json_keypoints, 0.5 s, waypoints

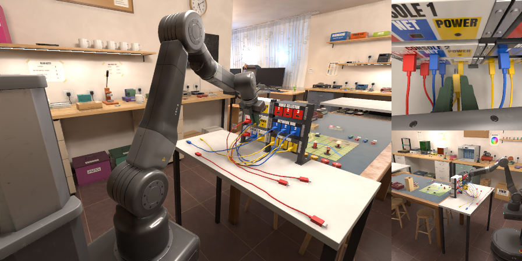R 694 -98 162, 49 -12 -87, -25 -97 -1, 11. Base. Camera -196 -368 399, 78 55 -30, 58 -82 0
{"arm": {"points": [635.1, -84.0, 266.0, 697.3, -83.2, 162.3, 689.8, -112.8, 162.0]}, "base": [0.0, 0.0, 0.000]}

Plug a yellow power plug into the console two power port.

{"arm": {"points": [641.9, -86.0, 257.4, 702.8, -95.0, 153.9, 696.7, -114.0, 153.9]}, "base": [0.1, 0.0, 0.000]}
